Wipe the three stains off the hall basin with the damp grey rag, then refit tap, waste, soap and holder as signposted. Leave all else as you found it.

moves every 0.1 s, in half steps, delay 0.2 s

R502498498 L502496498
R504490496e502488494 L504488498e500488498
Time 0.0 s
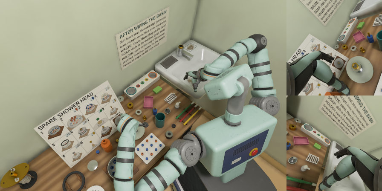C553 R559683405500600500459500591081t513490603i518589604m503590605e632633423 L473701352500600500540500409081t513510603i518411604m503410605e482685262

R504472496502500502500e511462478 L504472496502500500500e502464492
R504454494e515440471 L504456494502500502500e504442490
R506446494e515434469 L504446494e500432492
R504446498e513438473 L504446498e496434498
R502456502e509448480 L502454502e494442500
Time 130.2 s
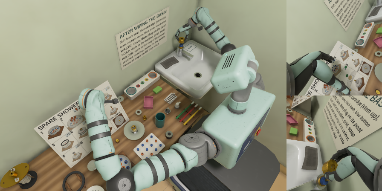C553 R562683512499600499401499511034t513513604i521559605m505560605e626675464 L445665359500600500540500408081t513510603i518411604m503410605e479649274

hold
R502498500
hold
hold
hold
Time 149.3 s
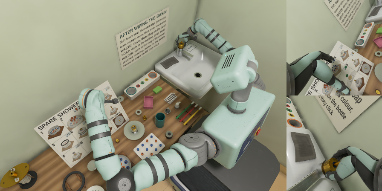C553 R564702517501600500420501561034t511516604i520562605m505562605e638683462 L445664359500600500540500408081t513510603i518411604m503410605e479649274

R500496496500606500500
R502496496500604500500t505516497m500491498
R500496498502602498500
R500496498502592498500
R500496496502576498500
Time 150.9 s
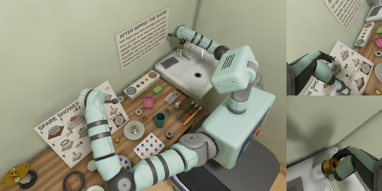C553 R564702517500600500546500589035t513515605i520563605m505562605e618679463 L445665359500600500540500408081t513510603i518411604m503410605e479649274

R500496498498428500500t500498500i500501500m500501500
R502496498498410500500t500498500i500502500m500501500
R504496498500402500500t500495500i500505500m500504500
R504496498500402502500i500505500m500506500
R504496498500402502500
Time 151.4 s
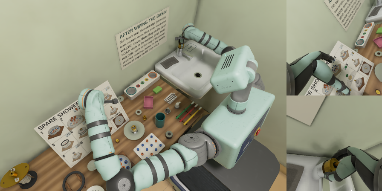C553 R563702516501600500486501599040t513513604i520565605m505565606e630681463 L445665359500600500540500408081t513510603i518411604m503410605e479649274

R502496500500402502500m500502500
R502498500500402500500
R502498500500402500500
R502496500498402500500
R502496498500402500500
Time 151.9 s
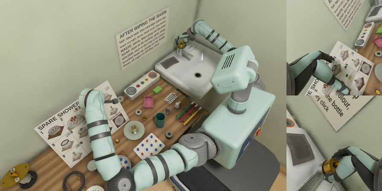C553 R564702517500600500408500539049t513509605i520569605m505570606e636683463 L445665359500600500540500408081t513510603i518411604m503410605e479649274

R500498498502414500500
R500498496502430500500
R502496496500460500500
R502496496500486500500
R504496496
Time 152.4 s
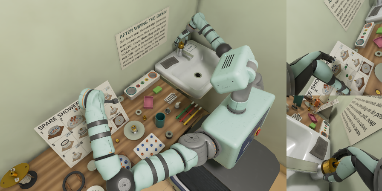C553 R563702517499600500404499470049t513509605i520569605m505570606e617673463 L445665359500600500540500408081t513510603i518411604m503410605e479649274

hold
R504498498500502498500t500503500i500497500m500497500
Rt500506500i500495500m500495500
R504496496502504498500i500495500m500495500
R506496496502516498500t500505500i500495500m500494500
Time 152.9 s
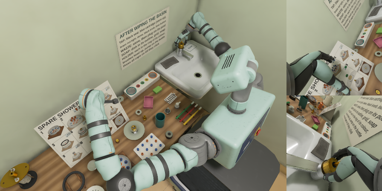C553 R563702517500600500405500470044t513511605i520567605m505568606e616673463 L445665359500600500540500408081t513510603i518411604m503410605e479649274

R506498496500534500500t500501500i500495500m500494500
R504498498500564500500t500499500i500501500m500497500
R504498498500590500500t500506500i500498500m500497499
R504498498500602502500t501512498i499495499m500494498e568530493
R504496498500606502500t501517497i499491499m500491497
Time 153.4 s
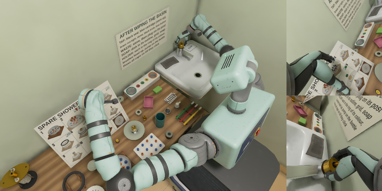C553 R564702517502600500400502506038t513513605i520564605m505563606e627679463 L445665359500600500540500408081t513510603i518411604m503410605e479649274

R502496498500606502500t502514497
R502496498502604502500t501515497i499490499m500489497
R502496498502604500500i499490498
R502496498500604500500
R502496498500606500500
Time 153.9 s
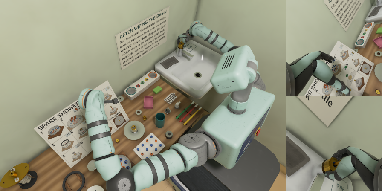C553 R564702516501600499460501592034t512517604i521563606m505563606e637680463 L445665359500600500540500408081t513510603i518411604m503410605e479649274

R502496498502604500500
R502494498502592500500
R504494498500574500500t502516496
R504494498500542500500
R502494498502514498500
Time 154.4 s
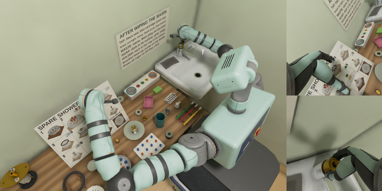C553 R564702517499600499545501589034t512515605i521562605m505562605e619676463 L445665359500600500540500408081t513510603i518411604m503410605e479649274

hold
hold
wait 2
R504494498
R504492498500502502500t503518496m500492497
hold
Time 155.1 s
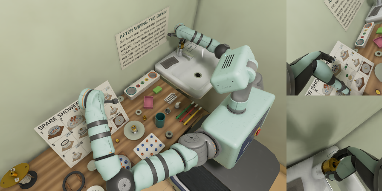C553 R564702517500600500551500586034t512515604i521562605m505562605e617676463 L445665359500600500540500408081t513510603i518411604m503410605e479649274

R504492498500500500500
hold
hold
R504492498500494500500t501509499i499496499m500496499
R504492498500486500500t499500500i500499500m500500501
R502494498500470500500t500499500i500501500m500501500
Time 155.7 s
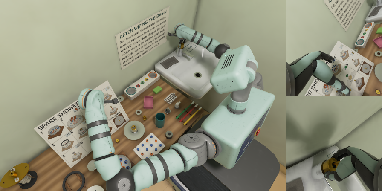C553 R564702517500600499549501587035t513515604i521562605m505561605e618676463 L445665359500600500540500408081t513510603i518411604m503410605e479649274

R502496498500450500500t499499500i500502500m500502500
R502496498500428502500t500499500i500503500m500502500
R502498498500410502500t500498500i500503500m500503500
R502498498500400500500t500496500i500506500m500506500
R502498498500398500500i499505500
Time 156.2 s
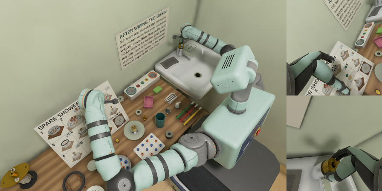C553 R564701517500600499506501600040t513512605i521565605m505564606e627678464 L445665359500600500540500408081t513510603i518411604m503410605e479649274

R502498498498400502500t500498500i499503500
R502498498498400502500e508520496
R502498500500400502500
R502498500500400500500
R502496498500400500500
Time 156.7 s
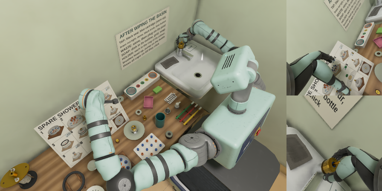C553 R564702517501600499416501554048t513509605i520569605m505570606e638682463 L445665359500600500540500408081t513510603i518411604m503410605e479649274

R502496496500402500500
R500496498500412500500
R500496498502428500500
R502498494502460500500
hold
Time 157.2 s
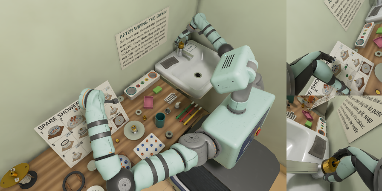C553 R564701517500600500404500473048t513509605i520569605m505570606e618674463 L445665359500600500540500408081t513510603i518411604m503410605e479649274

R504496496500498498500
R504496498
hold
hold
hold
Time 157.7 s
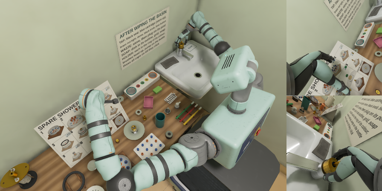C553 R564701517501600500406501467048t513509605i520569605m505570606e615671463 L445665359500600500540500408081t513510603i518411604m503410605e479649274

hold
hold
R504498494
hold
hold
hold
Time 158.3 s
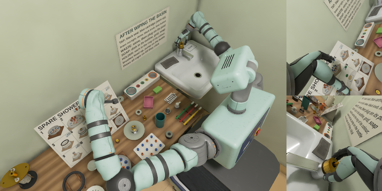C553 R564702517501600500406501467048t513509605i520569605m505570606e616672463 L445665359500600500540500408081t513510603i518411604m503410605e479649274

R502498496500500502500t500506500i500495500m500494500
R502498496500504504500
R500496496500516502500i500495500
R500496498500534500500t500504500i500495500m500494500
R502498498502564500500t500504500i500495500m500500499
R504498496502592500500t500501500i500499500m500499499
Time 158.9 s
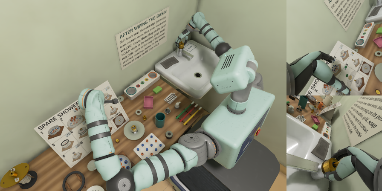C553 R564702517500600500403500476038t513514605i520564605m505564606e621676464 L445665359500600500540500408081t513510603i518411604m503410605e479649274

R504496496500604502500t501507499i499497500m500496499
R502496498500604502500t502513497i499494499m500492498e548510494
R500498498500606502500t502516496i499491498m500490497
R500498498500606502500
R502498498500606502500t501516497i499491499m500490498
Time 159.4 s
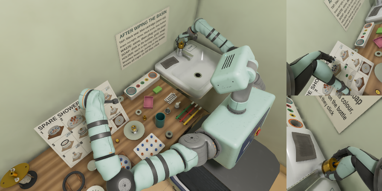C553 R564702516501600500414501552036t512516605i520564606m505564605e638682463 L445664359500600500540500408081t513510603i518411604m503410605e479649274

R502496498500606500500t502516497i499491499
R502496498500606498500
R502498498502602498500
R502496498502592498500
R502496498500576500500
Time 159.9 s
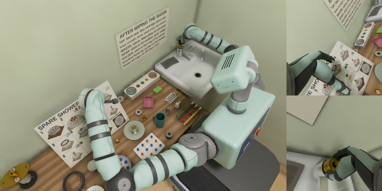C553 R564702516500600499498501600034t512516604i521563606m505563605e631678464 L445665359500600500540500408081t513510603i518411604m503410605e479649274

R502496498500544500500
hold
hold
hold
R502496498500494500500t501513498i499494499m500493498
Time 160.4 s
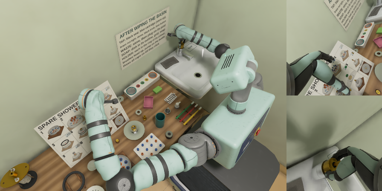C553 R564702517500600500551500586034t512516604i521562606m505563606e617676463 L445665359500600500540500408081t513510603i518411604m503410605e479649274

R502496498500486500500t500504500i500498500m500497500
R502496496500470500500t500499500i500501500m500501500
R502498496500450500500t500499500i500501500
R502498498500428500500t500498500i500502500m500502500
R502498498498410500500t500498500i500502500m500502500
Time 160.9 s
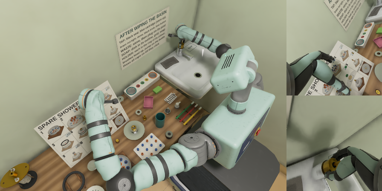C553 R564702516501600500535500594037t512515605i521564606m505564606e623677464 L445665359500600500540500408081t513510603i518411604m503410605e479649274

R504496498500404500500t500494500i500506500m500505500
R504496498500402502500t500495500m500505500
R502498500500402502500i499504499m500504499
R502498500500402502500t500499500m500501500
R504498500498400500500i499500500
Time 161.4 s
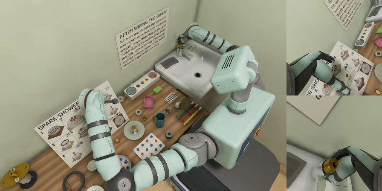C553 R564702516501600500460500592047t512510605i521569606m505569606e637680463 L445665359500600500540500408081t513510603i518411604m503410605e479649274

R502496500498400500500m500499500e462512500
R502496498500402502500
R502498498502404500500
R500496498502414500500
R500496498500430500500
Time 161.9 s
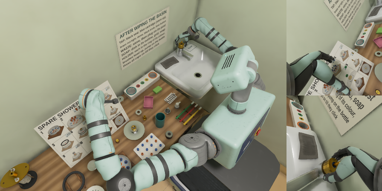C553 R564702516500600500402500521049t512509605i520570606m505570606e633682463 L445665359500600500540500408081t513510603i518411604m503410605e479649274

R502496496500460500500
R502496494502486498500
hold
R504498498
hold
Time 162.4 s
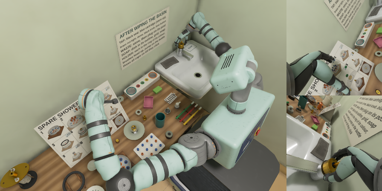C553 R563702516499600500405499470049t512509605i520570606m505569606e618673463 L445665359500600500540500408081t513510603i518411604m503410605e479649274

hold
hold
hold
Rt500505500i500496500m500495500
hold
Ri500496500m500495500
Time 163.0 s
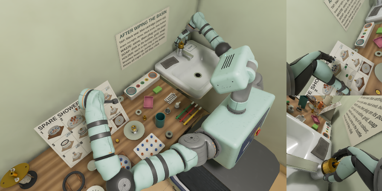C553 R564702517500600500405500470047t512509605i520569606m505568606e618673463 L445665359500600500540500408081t513510603i518411604m503410605e479649274

Rt500504500i500495500m500494500
Rt500504500i500495500m500494500
Rt500499500i500494500m500499500
Rt500503499i500498499m500498499
Rt501510498i500496499m500495498
Rt501516497i499493498m500492497
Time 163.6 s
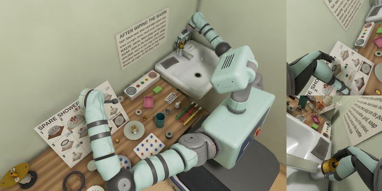C553 R563702517500600500405500470038t512513605i520563606m505563606e618673463 L445665359500600500540500408081t513510603i518411604m503410605e479649274

Rt502517497i499492499m500491498
R504496496500508500500t502517497i499491499
R504496496500524500500
R504496496500550500500i499491498m499491497
R504496496500580500500
R504496496500598502500
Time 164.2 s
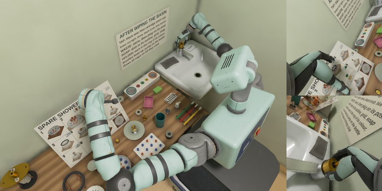C553 R564702517501600500401501490035t512515604i520562606m505562606e625678464 L445665359500600500540500408081t513510603i518411604m503410605e479649274

R504496496500604502500
R502496496500604502500
R502496496502604500500
R502496496502604500500e482492503
R500496498500604502500
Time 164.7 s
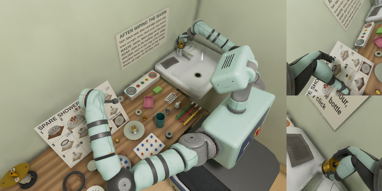C553 R564702517501600500435500576035t512516604i520563605m505563605e640679463 L445665359500600500540500408081t513510603i518411604m503410605e479649274

R500496498500606502500
R502496498500606500500
R500496498502598498500
R500496498502586498500
R500494498502560498500
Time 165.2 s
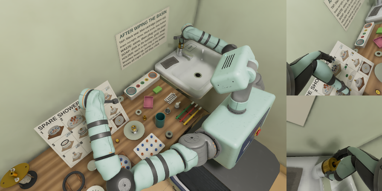C553 R564702517500600500525500597034t512516604i520563605m505562605e625677464 L445665359500600500540500408081t513510603i518411604m503410605e479649274

R502494498502528498500
hold
hold
hold
hold
R500494498
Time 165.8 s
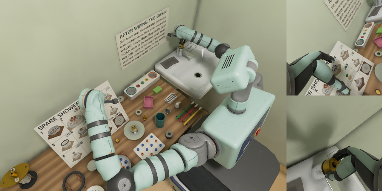C553 R564702517501600500551499586034t512516604i520562605m505562605e618675463 L445665359500600500540500408081t513510603i518411604m503410605e479649274

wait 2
R500494498500494500500t503512498i499493499m500493498
R500494498500486500500t501504500i500498500m500498500
R502494498500470500500t500499500i500501500m500501500
R500494498500450500500t499499500i500501500m500501500
R502496498500428502500t499498500i500502500m500502500
R504498498498410502500t499498500i500503500m500502500
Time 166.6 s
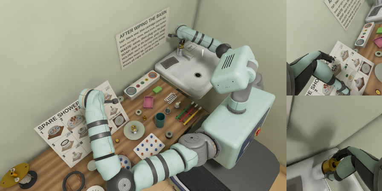C553 R564702517501600500535499594037t512514605i520564605m504563606e623676464 L445665359500600500540500408081t513510603i518411604m503410605e479649274

R504498498500402500500t500494500i500505500m500505500
R504496500500402500500t501496500
R502496500500402502500m501503500
R502498500500402502500
R502498500498402502500
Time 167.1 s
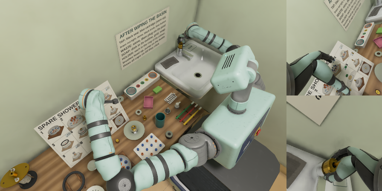C553 R564702516501600500451500587047t512509605i520569605m504569606e639680463 L445665359500600500540500408081t513510603i518411604m503410605e479649274

R502498498498400500500
R502496498500400500500
R502498498500404500500
R500498498502414500500
R500496498502430500500
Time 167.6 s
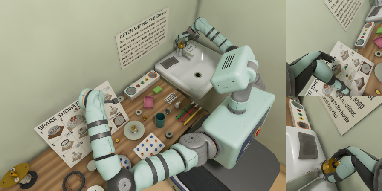C553 R564702517500600500401500512048t512509605i520569605m505569606e629679464 L445665359500600500540500408081t513510603i518411604m503410605e479649274

R502496496500460500500
R502496494500486500500
hold
hold
hold
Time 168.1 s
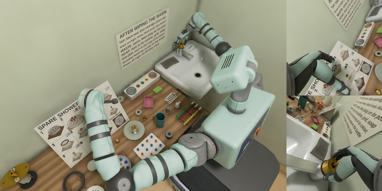C553 R563702517499600500405499469048t512509605i520569605m505569606e617672463 L445665359500600500540500408081t513510603i518411604m503410605e479649274

hold
R502498496
hold
R504498496
hold
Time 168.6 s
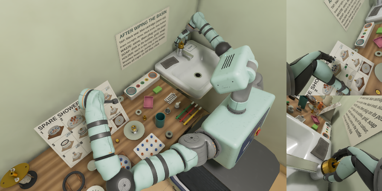C553 R564702517499600500405499470048t512509605i520569605m505569606e618673463 L445665359500600500540500408081t513510603i518411604m503410605e479649274

hold
Rt500503500i500497500m500497500
Rt500506500i500495500m500494500
Ri500495500
Rt500505500i500495500m500494500
Rt500499500i500495500m500494500
Ri500497500m500499500
Rt501506499m500497499
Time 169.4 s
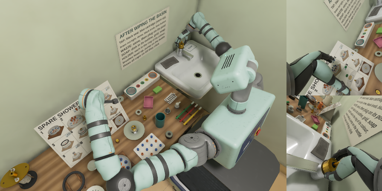C553 R564702517499600500405499470037t512513605i520563606m505563606e618673463 L445665359500600500540500408081t513510603i518411604m503410605e479649274

Rt501514498i499495499m500495498
R504498498500502500500t501518496i499492498m500492497
R502498498500516500500t501516497m500492497
R502496496500534500500t501517497i499490498m500490497
R504496496500564500500
